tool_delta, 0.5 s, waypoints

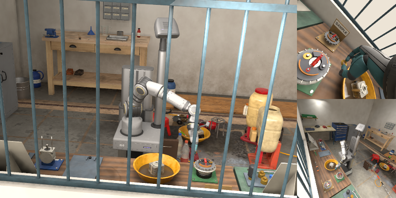R 281 854 1514, 3 100 -4, -14 -4 -99, 8, tips 15 25 90, 15 52 92, 5 38 54. Base. Camera 1796, 2 35 94, 100 -5 0

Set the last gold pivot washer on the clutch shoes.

R535480544505496493492t500504498i501497499m500500500 B500500500
